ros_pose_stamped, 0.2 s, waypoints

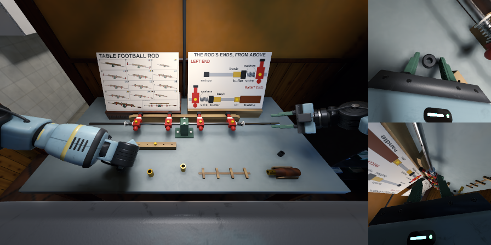R 492 -401 1042, 44 70 -56, -80 1 -61, 38. L 420 295 919, 50 50 -71, 71 -71 0, 49. Base. Head 0 46. Camera 112 0 1430, 69 0 -72, 0 -100 0
right_pose: {position: {x: 0.4921, y: -0.4009, z: 1.0422}, orientation: {x: -0.701, y: 0.538, z: 0.045, w: 0.466}}
right_gripper: {position: 0.0378}
left_pose: {position: {x: 0.4200, y: 0.2947, z: 0.9188}, orientation: {x: -0.853, y: -0.353, z: -0.355, w: 0.145}}
left_gripper: {position: 0.0487}
base: {forward: 0.0000, left: 0.0000, turn_left: 0.000}
head: {pan: -0.001, tilt: 0.807}

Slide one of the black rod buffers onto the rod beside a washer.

right_pose: {position: {x: 0.4923, y: -0.4010, z: 1.0418}, orientation: {x: -0.701, y: 0.538, z: 0.045, w: 0.466}}
left_pose: {position: {x: 0.4202, y: 0.2946, z: 0.9189}, orientation: {x: -0.853, y: -0.353, z: -0.355, w: 0.145}}
left_gripper: {position: 0.0087}
base: {forward: 0.0001, left: 0.0000, turn_left: 0.000}
